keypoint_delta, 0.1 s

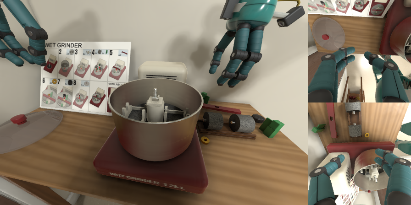R 162 73 254, -13 99 1, -14 -1 -99, 73, tips 0 -46 145, 12 45 146, -12 45 147. L -257 33 230, 0 100 1, 99 0 -17, 22, tips 0 20 146, 12 -19 147, -12 -19 146. Base. Head -2 32. Camera 277, 0 53 85, 100 0 0

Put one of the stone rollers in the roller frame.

R533528507494499506495500497t500500500i500500500m500500500 L500500500496501501505501500t500501500i500500500m500500500 B500500500
